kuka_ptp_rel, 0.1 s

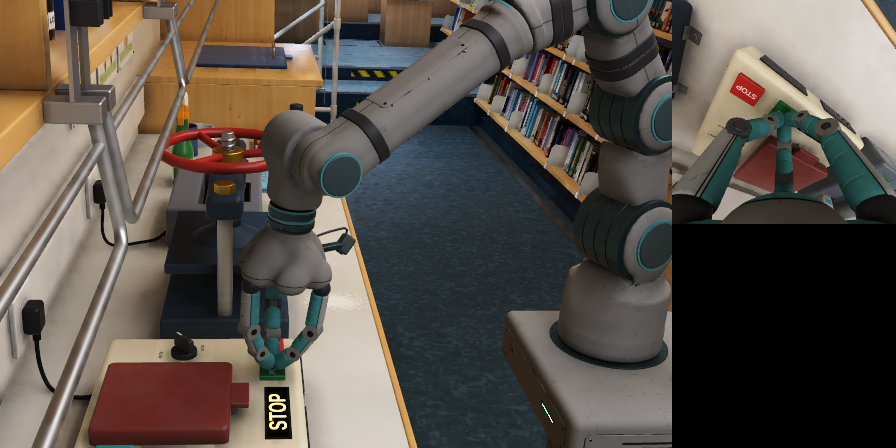R joints -21 4 16 102 -2 52 -75, 529 116 100, 10 0 -100, -13 99 -1, 0, tips 0 -10 179, 9 5 180, -7 5 180. Camera 556 1135 663, -9 -93 -35, -100 8 4

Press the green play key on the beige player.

PTP_REL {A1 0.00, A2 0.10, A3 0.09, A4 0.02, A5 -0.01, A6 -0.21, A7 0.01}
